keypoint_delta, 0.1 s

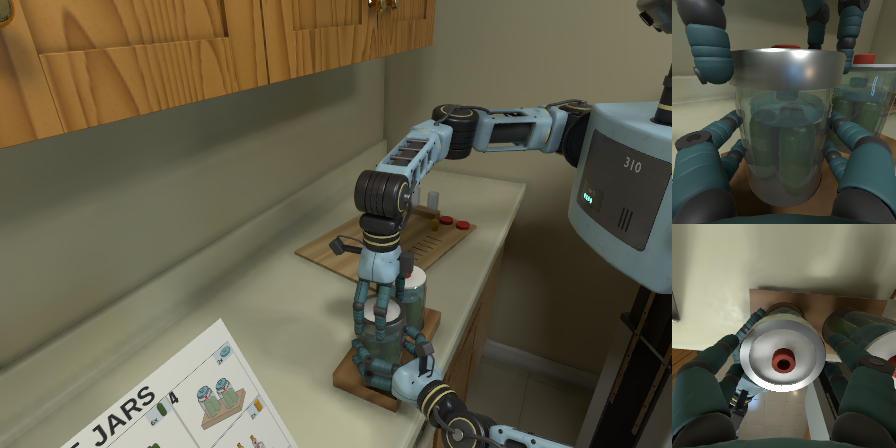R 63 467 575, 1 100 0, 41 0 91, 93, tips 19 -55 131, 19 55 131, -19 55 131, -19 -55 131. L 64 541 571, -51 0 86, 86 0 51, 80, tips 19 48 131, 19 -48 131, -19 -47 131, -19 49 131. Base. Camera 622, -1 46 89, 100 3 0

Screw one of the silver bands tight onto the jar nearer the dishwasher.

R500500500565499486430500512t500500500m500500500r500500500 L500500500488499492514500507t500477499i500534496m500536496r500464496 B500500500
